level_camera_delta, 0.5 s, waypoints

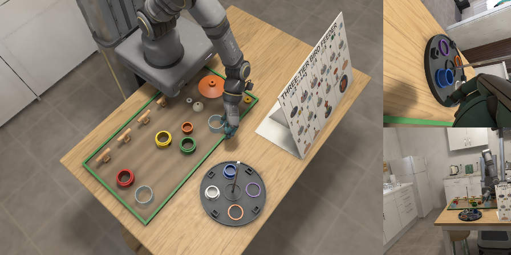R 53 922 479, -38 92 -8, 18 -1 -98, 32, tips 13 9 105, 12 70 106, 5 37 62. Base. Camera 1001, -6 88 47, 100 7 0

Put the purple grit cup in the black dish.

R539492677496464513500t500500500i500500500m500500500 B500500500
